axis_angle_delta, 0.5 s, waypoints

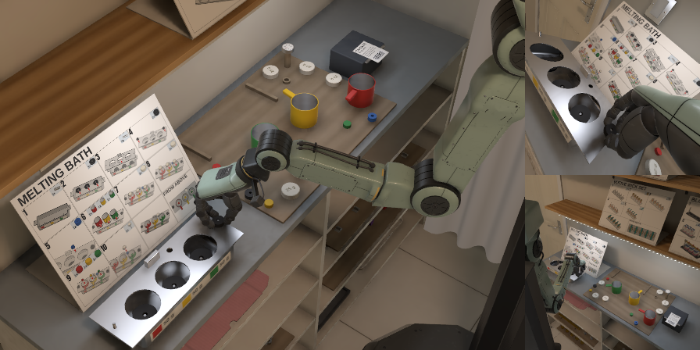R 628 -57 75, 0 1 -100, 98 -20 0, 13, tips 14 39 147, 33 71 149, 4 70 148, -14 49 72. Base. Camera 479 1080 1422, 3 -69 -72, -100 -4 0

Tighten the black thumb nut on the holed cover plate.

position: 0.2 -0.1 0.1; rotation: -0.01 0.00 -1.00 36.4; gripper: 0.0; thumb: 1.4 3.4 -1.5; index: -0.6 -1.8 -0.8; middle: 0.3 -1.4 -0.7; ring: 0.0 0.2 -0.4
base: 0.0 0.0 0.0
